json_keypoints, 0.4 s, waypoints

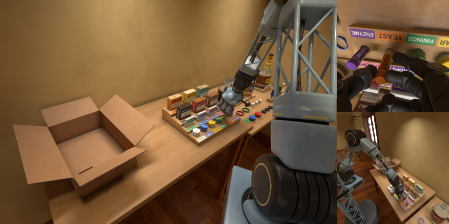R 258 -656 103, 19 -26 -95, 46 88 -15, 16, tips 0 -41 176, 30 8 176, 0 -2 165, -30 -25 119. Base. Camera 231 338 667, 32 -78 -54, -91 -40 5
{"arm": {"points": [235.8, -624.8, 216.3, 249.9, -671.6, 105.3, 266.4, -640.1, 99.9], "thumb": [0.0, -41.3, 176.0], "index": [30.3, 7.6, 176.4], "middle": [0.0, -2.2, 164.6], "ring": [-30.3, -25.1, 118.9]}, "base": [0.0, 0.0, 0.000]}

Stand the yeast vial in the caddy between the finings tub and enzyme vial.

{"arm": {"points": [235.8, -625.3, 209.4, 253.5, -665.8, 97.4, 263.2, -647.4, 94.2], "thumb": [0.0, -31.7, 174.2], "index": [30.3, 7.9, 176.5], "middle": [0.0, -11.0, 159.0], "ring": [-30.3, -25.0, 118.9]}, "base": [-0.3, 0.0, 0.000]}
